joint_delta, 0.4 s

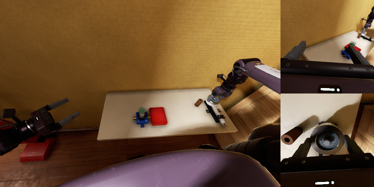R joints 92 78 -111 59 -74 10 -106, 398 -643 74, 0 0 -100, -3 -100 0, 86. L joints -22 34 40 125 -70 22 -133, 422 242 261, 57 -80 -17, -81 -59 8, 110. Torso joints 796. Base. Camera 127 -18 641, 61 -15 -78, -23 -97 0

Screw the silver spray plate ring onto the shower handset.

R466505546500494487991495 L504498501501496498503500 T498 B500500500
